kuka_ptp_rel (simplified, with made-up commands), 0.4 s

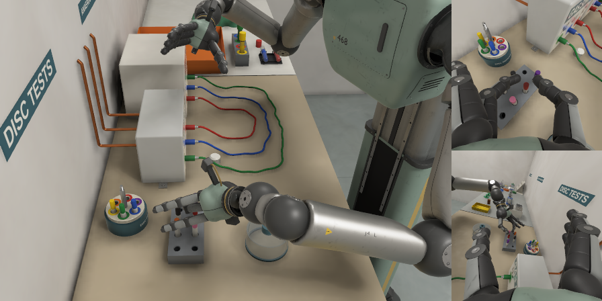R joints -18 36 42 133 -66 27 121, 422 -238 340, 51 86 -7, 79 -44 43, 126, tips 0 -75 145, 23 74 147, 0 74 147, -23 74 147. L joints 23 26 -25 102 -68 -15 129, 529 1 114, 23 -80 -56, -96 -27 -1, 20, tips 0 20 145, 23 -99 132, 0 -18 146, -23 -99 132. Torso joints 815. Base. Camera 778 644 790, -35 -70 -62, -90 44 2

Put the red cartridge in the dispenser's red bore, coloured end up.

L: PTP_REL {A1 -1.46, A2 -0.37, A3 -0.65, A4 -1.94, A5 1.98, A6 0.12, A7 -3.28}
L: GRIP(20.2)
